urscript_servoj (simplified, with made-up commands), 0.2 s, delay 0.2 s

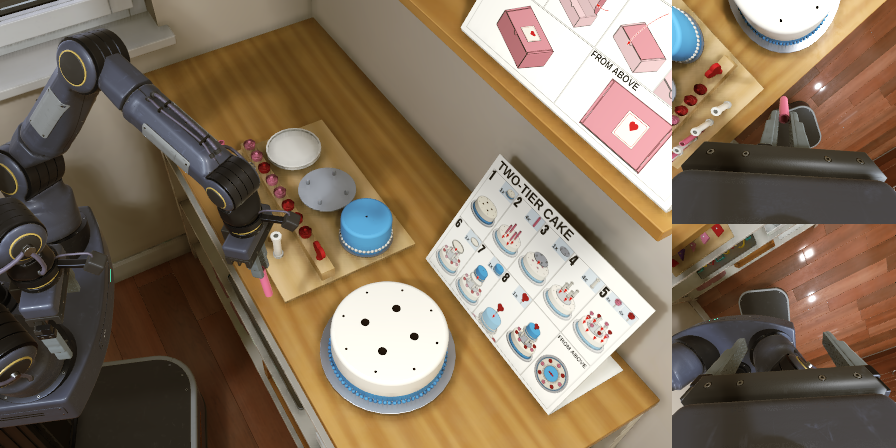R joints -38 -24 -2 123 -17 93 37, 200 -201 332, 0 0 -100, 0 -100 0, 110. L joints -32 47 6 76 -23 64 20, 498 -65 215, 10 -6 -99, -44 -90 1, 14. Torso joints 588. Base. Camera 552 -789 1238, 8 62 -78, 99 -14 -1
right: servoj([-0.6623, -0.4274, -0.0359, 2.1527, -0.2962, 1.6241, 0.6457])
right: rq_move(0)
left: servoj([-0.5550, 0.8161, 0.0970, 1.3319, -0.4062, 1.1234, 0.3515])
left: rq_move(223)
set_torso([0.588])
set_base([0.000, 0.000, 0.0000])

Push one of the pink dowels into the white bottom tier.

left: servoj([-0.5549, 0.8169, 0.0970, 1.3309, -0.4061, 1.1238, 0.3512])
left: rq_move(255)
set_base([0.024, -0.032, 0.0399])
